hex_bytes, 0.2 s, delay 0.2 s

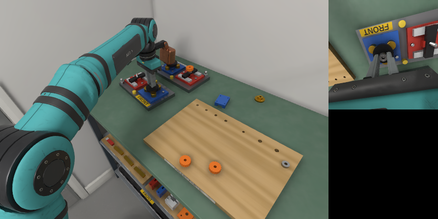R -95 479 694, 0 100 0, -62 0 78, 20. Camera 560, -6 68 73, 100 8 0

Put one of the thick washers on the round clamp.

80080181A800800800BB0
